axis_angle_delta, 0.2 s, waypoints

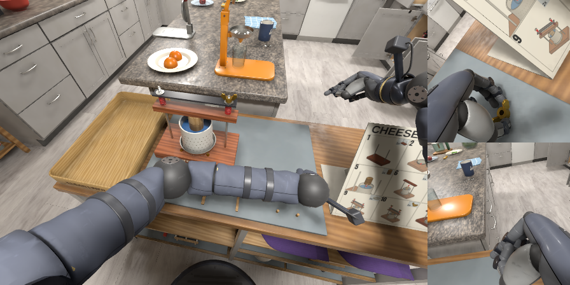R 598 -321 269, 36 59 -72, 85 -52 0, 0, tips 21 44 80, 17 47 124, 6 43 75, -10 40 66, -22 39 60. L 384 -278 27, 0 -1 -100, -79 61 -1, 24, tips 15 -29 123, 24 -68 125, 6 -68 125, -10 -40 66, -21 -39 59. Base. Head 2 51. Camera 126 3 599, 63 2 -77, 4 -100 0

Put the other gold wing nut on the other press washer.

right position: 0.0 0.0 0.0; thumb: 0.0 0.0 0.0; index: 0.0 0.1 0.1; middle: 0.0 0.0 0.0; ring: 0.0 0.0 0.0; little: 0.0 0.0 0.0
left position: 0.0 0.0 0.0; gripper: 2.9; thumb: 0.0 0.5 0.0; index: 0.0 -0.1 0.1; middle: 0.0 -0.1 0.1; ring: 0.0 0.0 0.1; little: 0.0 0.0 0.1
base: 0.0 0.0 0.0
head: 0.1 0.0
